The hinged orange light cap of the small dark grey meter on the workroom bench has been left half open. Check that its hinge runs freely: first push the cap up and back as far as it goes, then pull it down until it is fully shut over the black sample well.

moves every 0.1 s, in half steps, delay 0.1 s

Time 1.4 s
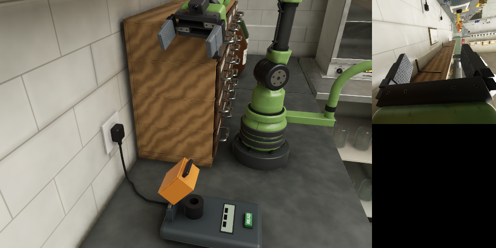C529 R498533386459542419590504456094

hold
R502504497506496502500
R505508491513490505500
R507514485527480511500
R510520480538472517500
R510528477550464521500
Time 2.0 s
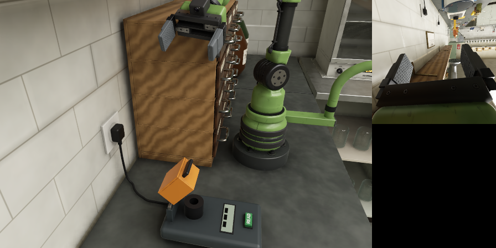C529 R499535385463548420592511463094

R508532476556462526500
R506536477559460528500
R504538478559458531500
R503542477559458531500
R504546475559458531500
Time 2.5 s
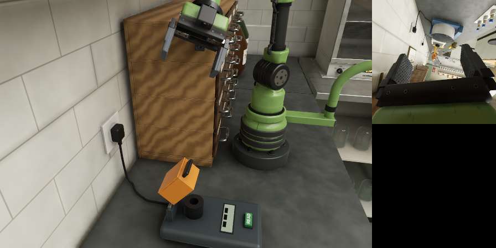C529 R500542380471571435593537500094

R505552471559458528500
R509560469560456527500
R512568469562454525500
R513574467562454525500
R516580467562454525500
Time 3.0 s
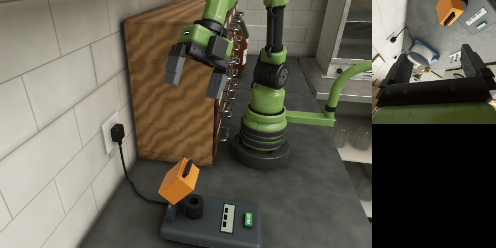C529 R502554374471588461576545546094

R517588468562454525500
R518594471563454526500
R515598474563456526500
R513598477562458525500
R509596482559462526500
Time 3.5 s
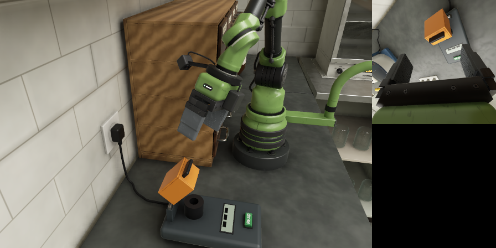C529 R506573367461592492547527584094

R504586485550466524500
R501574488541472522500
R500556490529478518500
R501540493520484513500
R501524496512490507500
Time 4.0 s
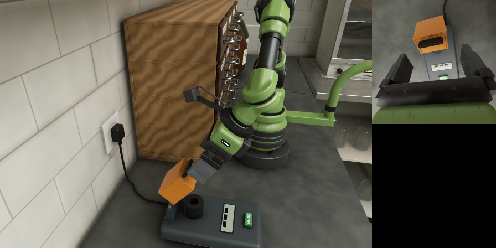C529 R506589365446584511525503597094

hold
R500504500
hold
hold
R485514503500500500492
R469526504
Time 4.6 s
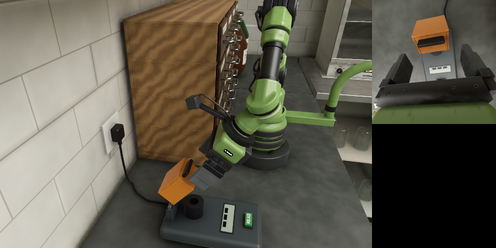C529 R506592364444582512522500598094

R457536507
R457538507
R464532507
R474524505
R485512503
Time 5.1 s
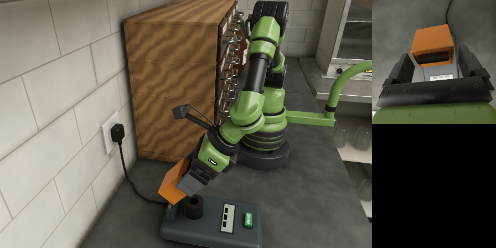C529 R499598365444582513522500598086

hold
hold
hold
R500500500500500500481
hold
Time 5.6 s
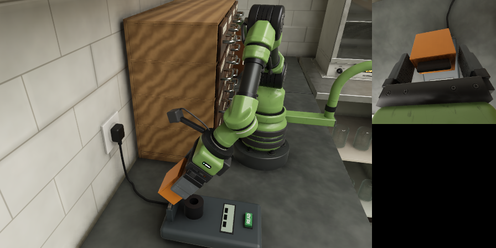C529 R497600366444582512522500598086

hold
hold
R498500499
R492498501
R482496504500500497500
R469494507498500493500
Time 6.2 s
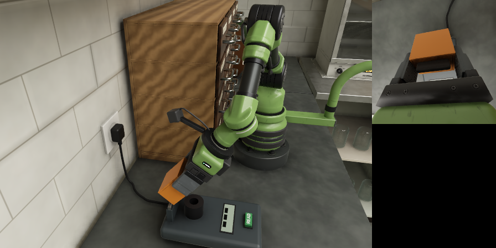C529 R497600366444582513522500598068

R457494510497500490500
R450498512497500490500
R447504512499500492500
R449510511499500492500
R451516510499500492500
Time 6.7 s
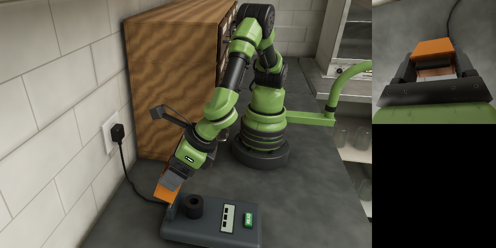C529 R489599368450586511522500598068

R457520510498500493500
R461522508498500493500
R468522508
R472522506500500497500
R479522504
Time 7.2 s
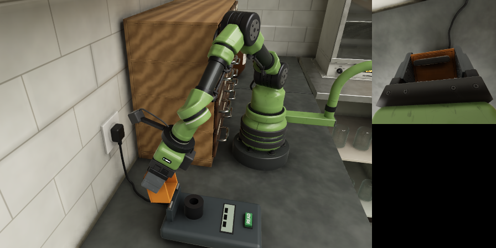C529 R480602370455589510522500598068

R485518503
R490514503
hold
hold
hold
